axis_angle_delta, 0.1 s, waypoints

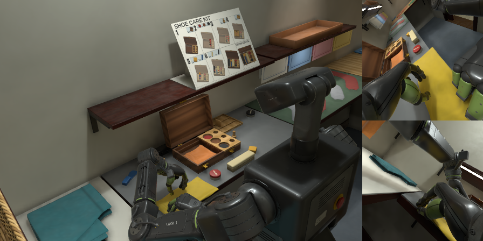R 425 153 16, 64 31 -70, 64 31 71, 0, tips 14 37 125, 24 48 125, 6 50 125, -10 43 56, -22 42 51. L 503 60 34, -1 2 -100, 0 100 2, 36, tips 15 -22 124, 23 -73 125, 6 -72 126, -10 -40 66, -21 -39 60. Base. Camera -331 658 913, 69 -54 -48, -64 -77 -6

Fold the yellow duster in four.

right position: 0.0 0.0 0.0; rotation: -0.57 0.79 0.23 0.5; gripper: 0.0; thumb: 0.1 1.0 -0.3; index: -0.1 -0.4 -0.2; middle: -0.1 -0.4 -0.2; ring: 0.0 -0.1 0.0; little: 0.0 0.0 0.0
left position: 0.3 3.6 0.0; rotation: 0.98 0.21 -0.06 1.1; gripper: 3.6; thumb: 0.0 0.0 -0.1; index: 0.0 0.0 0.0; middle: 0.0 0.0 0.0; ring: 0.0 0.0 0.0; little: 0.0 0.0 0.0
base: 0.0 0.0 0.0
